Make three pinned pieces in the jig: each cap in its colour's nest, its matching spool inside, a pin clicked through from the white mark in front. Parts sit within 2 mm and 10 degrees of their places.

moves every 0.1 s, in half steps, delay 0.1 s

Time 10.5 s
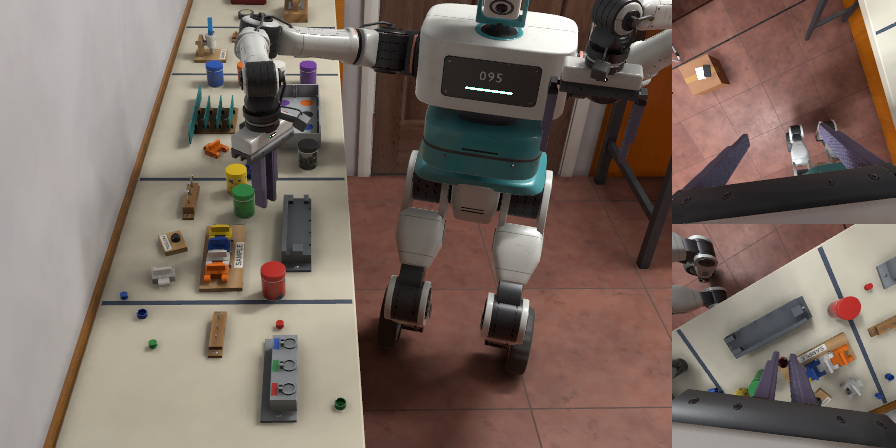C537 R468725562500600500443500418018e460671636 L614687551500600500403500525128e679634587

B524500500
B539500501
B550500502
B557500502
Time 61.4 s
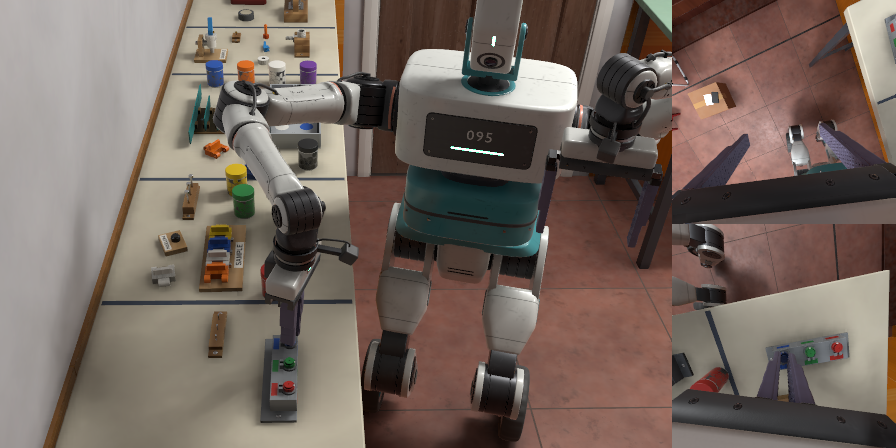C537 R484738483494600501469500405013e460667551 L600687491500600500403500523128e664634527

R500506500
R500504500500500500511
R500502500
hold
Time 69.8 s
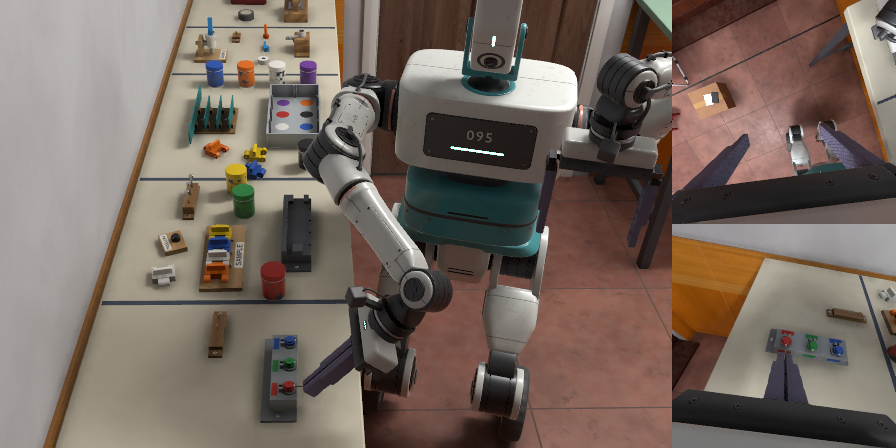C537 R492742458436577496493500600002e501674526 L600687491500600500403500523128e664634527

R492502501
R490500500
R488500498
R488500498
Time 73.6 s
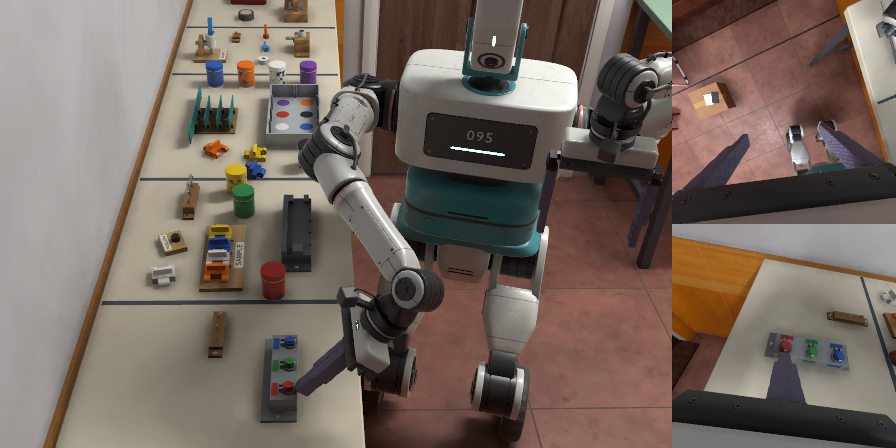C537 R489742458436577495493500600000e499674526 L600687491500600500403500523128e665634527

hold
R500486500
R500470503498502499513e501476506
R487460516492502488500
R466460532483506473500
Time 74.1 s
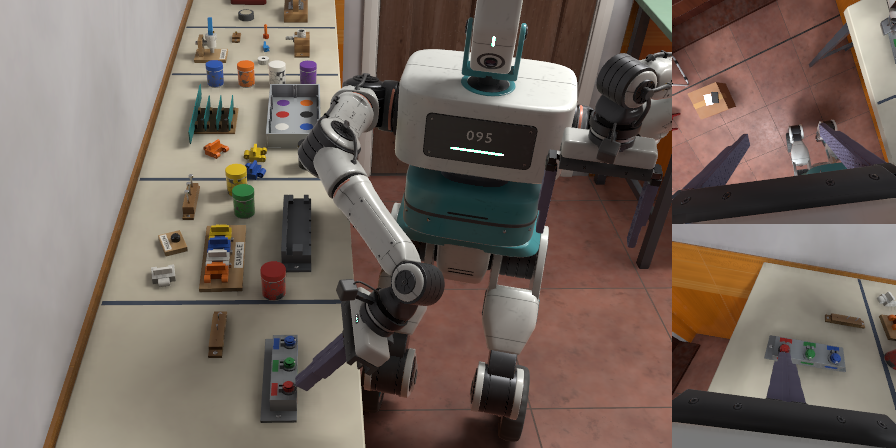C537 R488736459439579494494503600000e495668529 L601687491500600500403500523128e664634527

R452476543474510456500
R449494547467514442500
R451502548466518434500
R453502549470518432500
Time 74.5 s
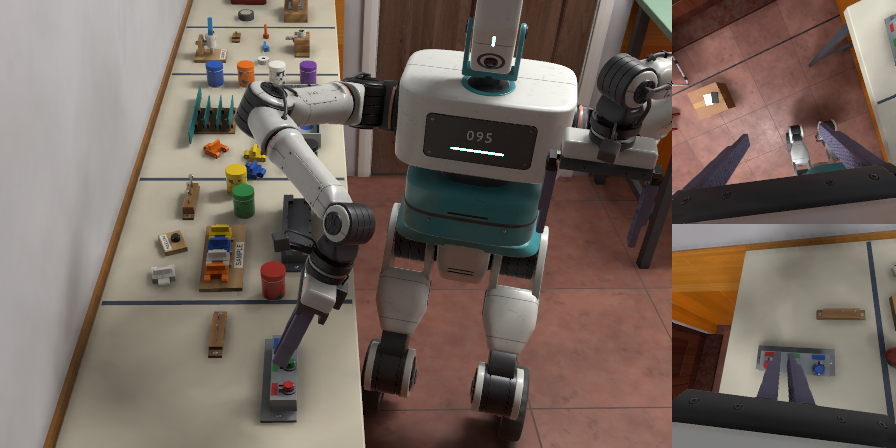C537 R478733469472593478509525596013e463664550 L600687491500600500403500523128e664634527

R451502551477518430500
R450500549481518428500
R448498551484518428500
R448496551490518427500
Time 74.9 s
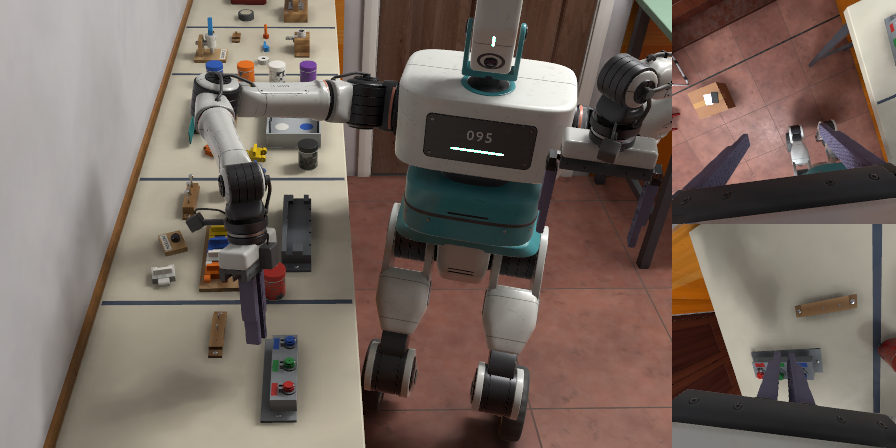C537 R468733480518591463537528589013e443676578 L600687491500600500403500523128e665634527

R447496552495516427500
R448500551498512426500
R450514549499508440500
R455528543501506457500
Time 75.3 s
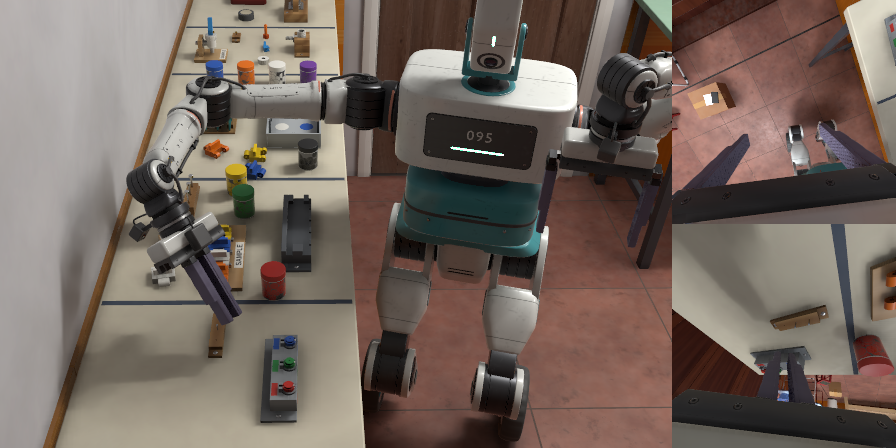C537 R456734491557570458555506583013e439686592 L600687491500600500403500523128e665634527

R473532527500502477500
R491528511501500493500
R502518501
R501508498
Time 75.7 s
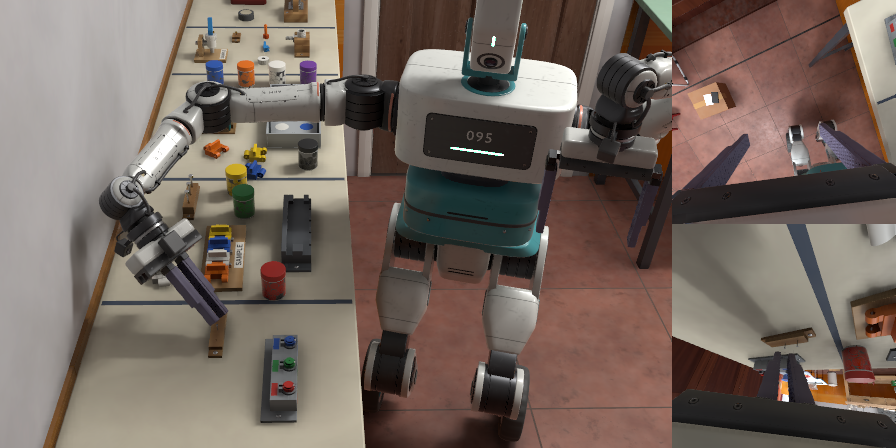C537 R452739495563564457556500583013e439689593 L600687491500600500403500523128e664634527

R500504500
hold
hold
hold
R501504498
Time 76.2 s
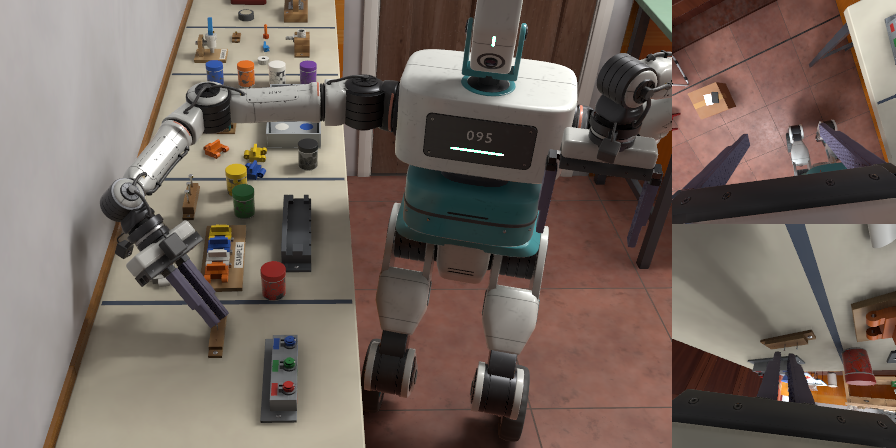C537 R452740495563565457556500583013e439689592 L600687491500600500403500523128e664634527

R500508497
R500508497
R500506500
hold
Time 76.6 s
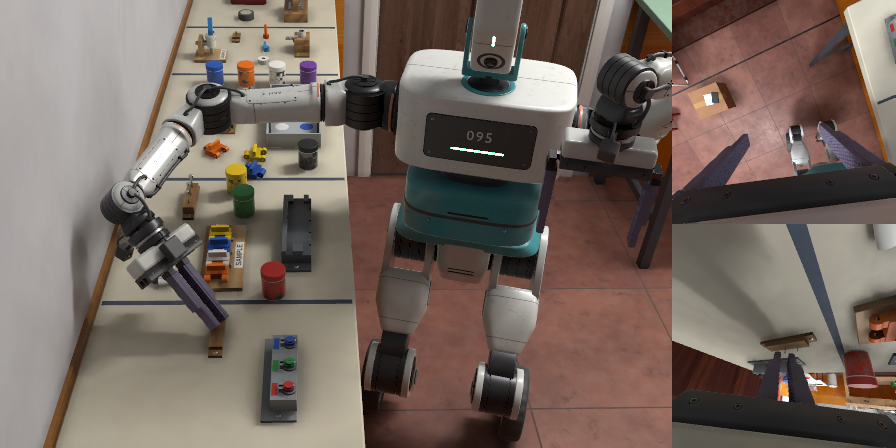C537 R452742494563565457556500583013e439689592 L600687491500600500403500523128e664634527

hold
R498500499500500500494
hold
hold
hold
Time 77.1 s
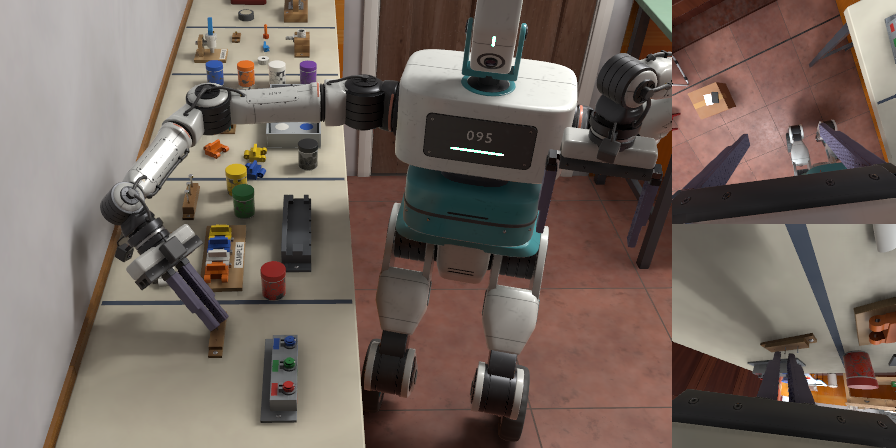C537 R452742494563565457556500583004e439689592 L600687491500600500403500523128e664634527

R500500500500500500495
hold
hold
hold
R500490500
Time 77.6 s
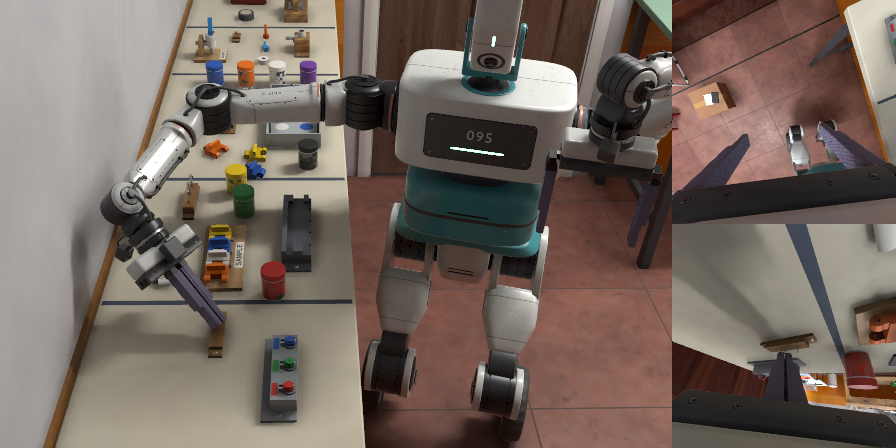C537 R452742494563565457556500583002e439689592 L600687491500600500403500523128e664634527

R500478500
R503458500500500503500e501482506
R508446496501500508500
R531456484500496531500
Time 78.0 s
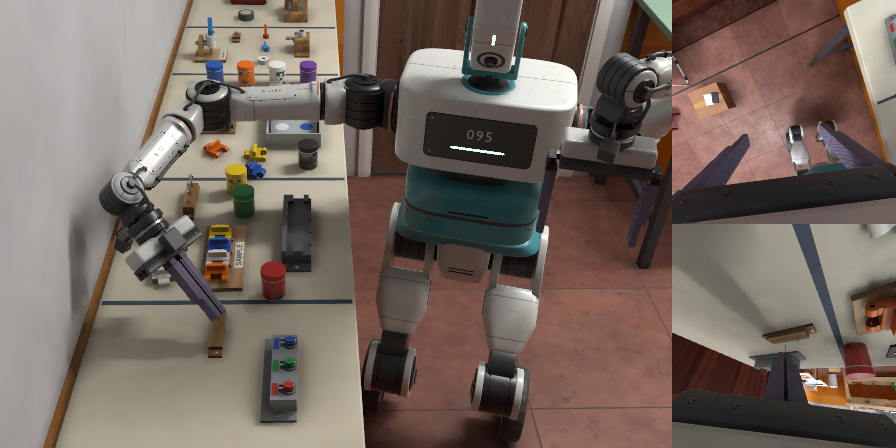C537 R453734494561567457556502583002e439686593 L600686491500600500403500523128e665633527

R552476470500492554500
R564490462503490567500
R564500462506488569500e514456444
R560506464509486569500e525446422
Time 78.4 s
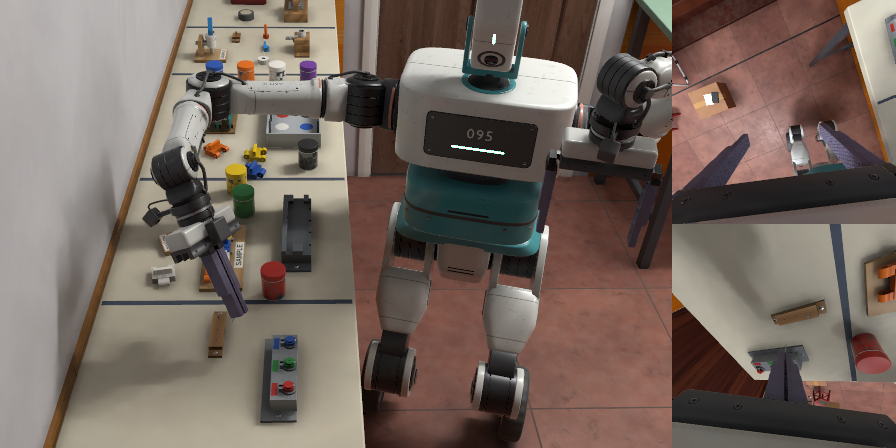C537 R466731487528588463544523587002e440679586 L600687491500600500403500523128e665634527

R557504464513486567500
R559502465517484568500
R561500467521484566500
R561498467525484564500
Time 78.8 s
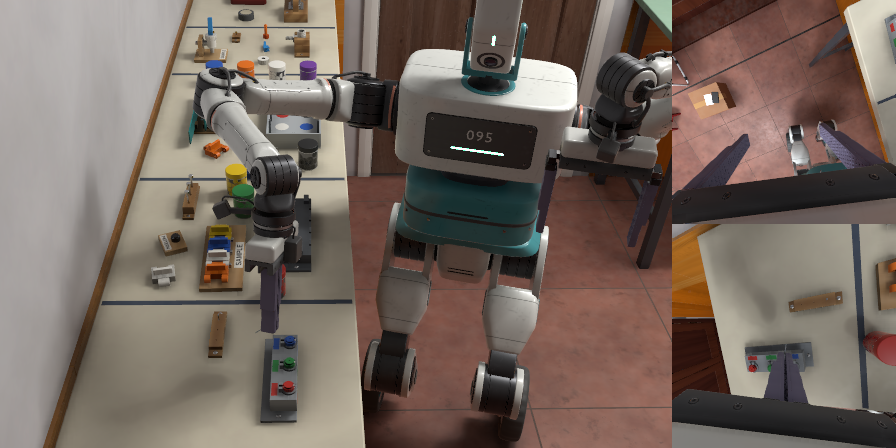C537 R479731479485596475519528594002e453666562 L600687491500600500403500523128e664634527

R562498465529484562500
R563504466533484561500e654478377
R562510471533486558500
R546532478524490543500
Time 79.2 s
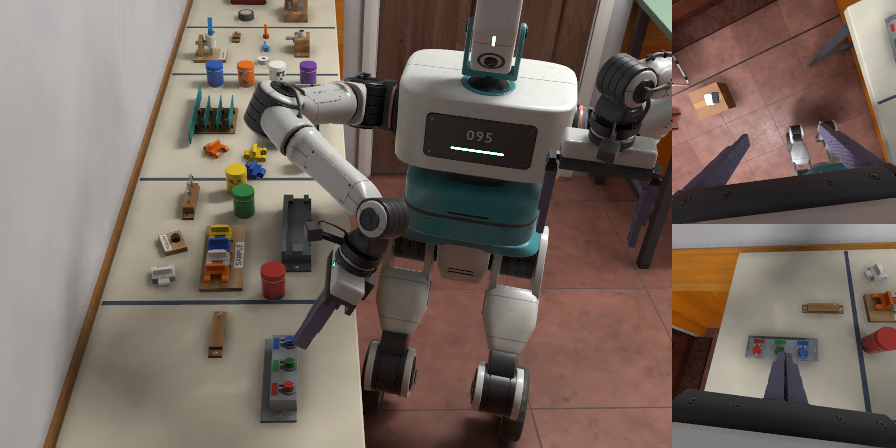C537 R492732472445583494500508600002e484662535 L600687491500600500403500523128e664634527

R526552487515494525500
R507548495508496509500
R497528497
R496514499
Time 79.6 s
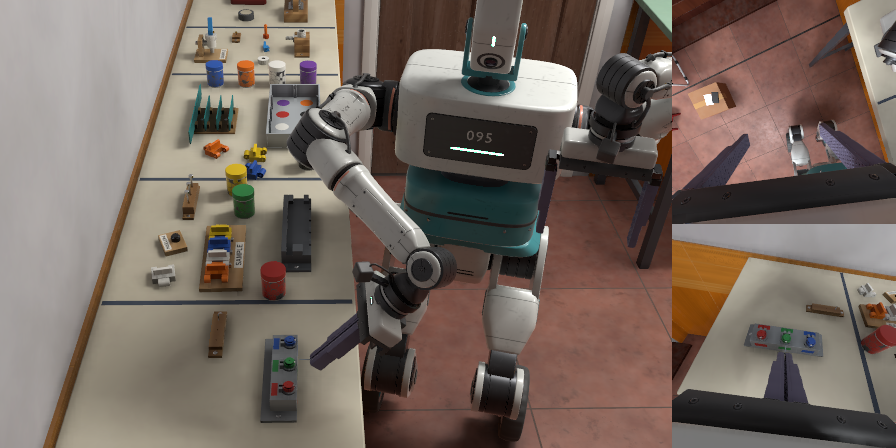C537 R494741470436576498497500600002e494668529 L600687491500600500403500523128e664634527

R497508500
R500504500500500500500
hold
R500500500
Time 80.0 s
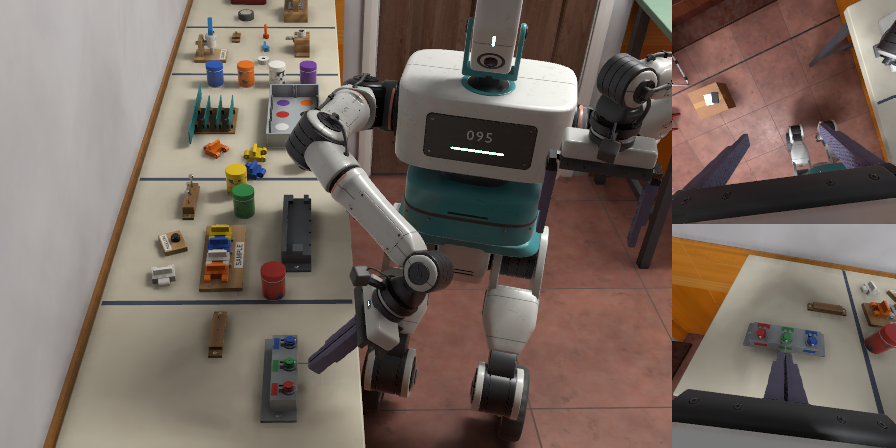C537 R494742470436577498497500600002e494669529 L600687491500600500403500523128e664634527

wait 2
R497498500
R494498501500498500500
R494500501
R496500499
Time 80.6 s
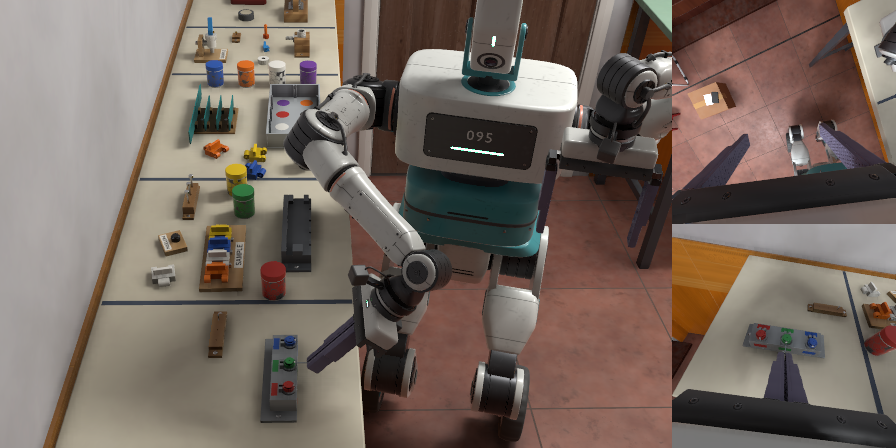C537 R493742471436577497496500600002e493668529 L600687491500600500403500523128e664634527

R494500498
R493500499
hold
hold
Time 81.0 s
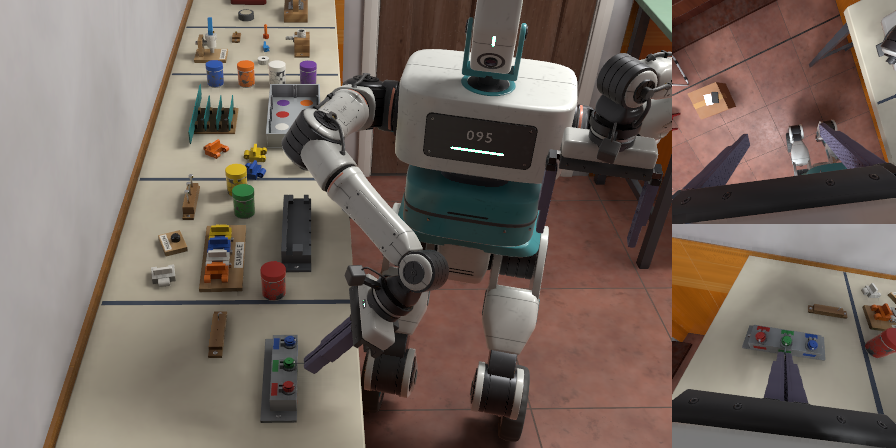C537 R492742470436577497496500600002e492668530 L600687491500600500403500523128e664634527

hold
R497500500
R494500501
R491500498
R490500500
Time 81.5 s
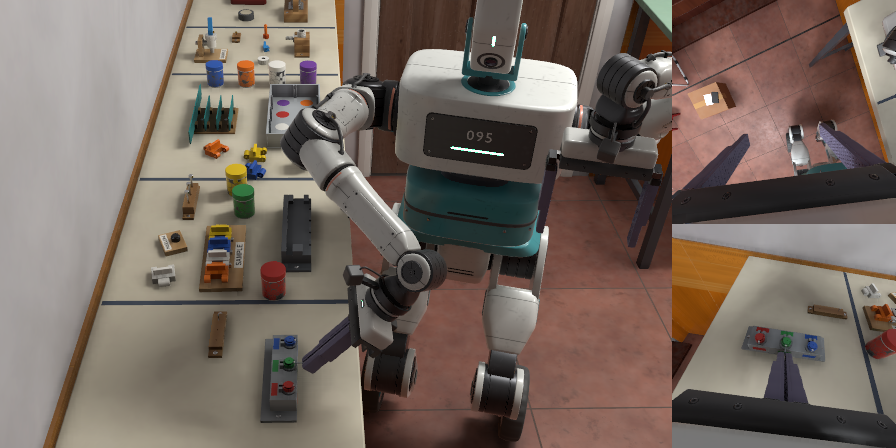C537 R491742470436577497496500600002e491668530 L600687491500600500403500523128e664634527

R490500500
R488500498
R488500498
R490500500
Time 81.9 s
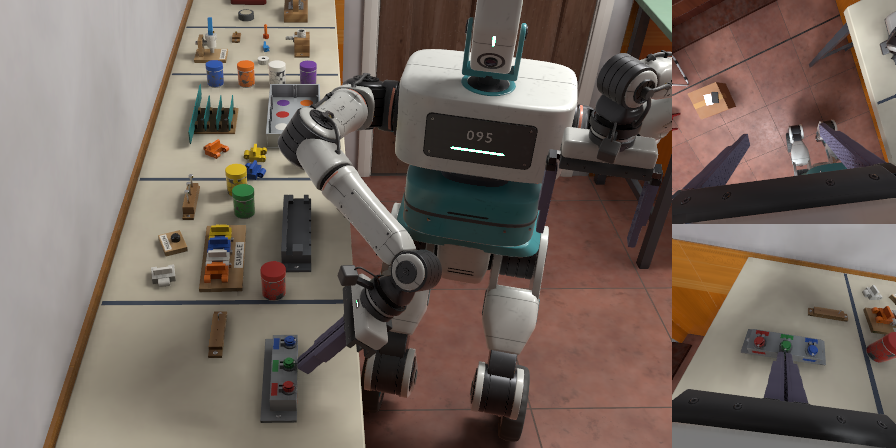C537 R489742470436577497496500600002e490668530 L600687491500600500403500523128e664634527

R490500500
hold
R496500499
R500500500
